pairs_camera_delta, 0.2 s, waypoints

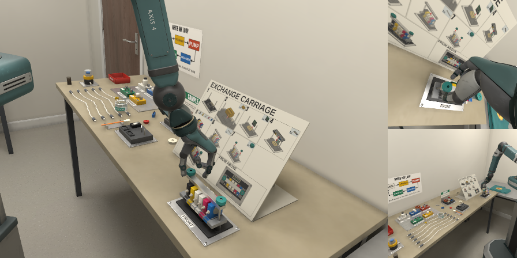R 3 118 798, -22 92 34, 95 12 28, 28, tips 15 18 124, 15 77 125, 6 43 72. Base. Camera 541, 7 -90 -42

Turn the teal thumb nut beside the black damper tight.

position x=+4 y=-2 z=+9 rotation rx=+1.6 ry=+2.7 rz=+5.4 grip=+1 thumb thumb_x=+0 thumb_y=-1 thumb_z=+0 index index_x=+0 index_y=+0 index_z=+0 middle middle_x=+0 middle_y=+0 middle_z=+1 | base forward=+0 left=+0 turn_left=+0.0
